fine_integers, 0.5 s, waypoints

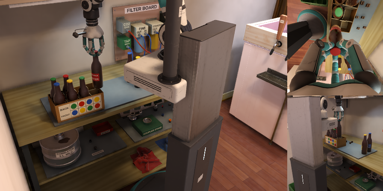R 488 112 350, 0 0 -100, 49 -87 0, 21, tips 0 -17 146, 18 -6 146, 12 15 146, -11 15 146, -17 -5 147. Base. Camera -579 899 888, 57 -63 -52, -73 -68 1
48777,11227,35035,30361,7941,-94,2071,0,-1741,14646,1761,-585,14605,1153,1531,14630,-1063,1512,14649,-1665,-516,14663,0,0,0

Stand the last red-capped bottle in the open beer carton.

49417,13438,35588,30428,7952,-43,583,0,-265,13851,-211,25,13421,-146,-237,13350,211,-276,13363,412,179,13375,13,3,-2
